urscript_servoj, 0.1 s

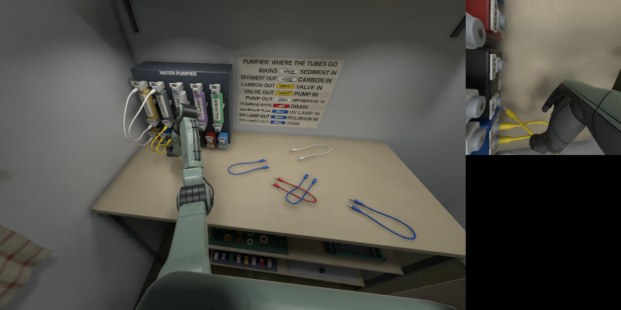R joints 73 57 64 30 -110 153, 420 -680 94, 83 -32 -46, -30 44 -84, 37, tips 20 15 149, 19 89 150, 8 53 89, -13 49 80. Torso joints 440. Base. Head -84 43. Camera 38 -83 626, 7 -73 -68, -100 -10 0
servoj([1.2753, 0.9958, 1.1183, 0.5169, -1.9206, 2.6708])
rq_move(173)
set_thumb([0.020, 0.015, 0.149])
set_index([0.019, 0.089, 0.150])
set_middle([0.008, 0.053, 0.089])
set_ring([-0.013, 0.049, 0.080])
set_torso([0.440])
set_base([0.000, 0.000, 0.0000])
set_head([-1.4724, 0.7491])

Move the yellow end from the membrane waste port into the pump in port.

servoj([1.2973, 0.9967, 1.0975, 0.6390, -1.8949, 2.8167])
rq_move(206)
set_thumb([0.020, 0.026, 0.149])
set_index([0.020, 0.078, 0.150])
set_base([0.000, 0.000, -0.0001])
